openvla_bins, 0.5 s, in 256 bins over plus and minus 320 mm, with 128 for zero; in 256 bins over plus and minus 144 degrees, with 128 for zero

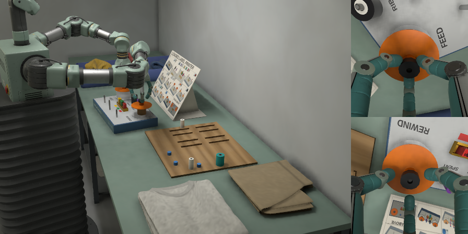R -169 -96 2046, 0 92 39, -16 -39 91, 50, tips 0 -33 146, 29 17 146, -29 17 147. L -286 -183 2281, -1 92 39, -89 18 -43, 25, tips 0 20 147, 18 -10 146, -18 -11 147. Base. Camera 866, 0 -92 -40

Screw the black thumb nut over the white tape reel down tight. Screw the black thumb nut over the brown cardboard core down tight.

128 128 128 128 128 128 91 128 128 128 128 128 128 128 128 128 128 128 128 128 108 120 66 128 135 130 135 123 131 119 125 131 128 128 128
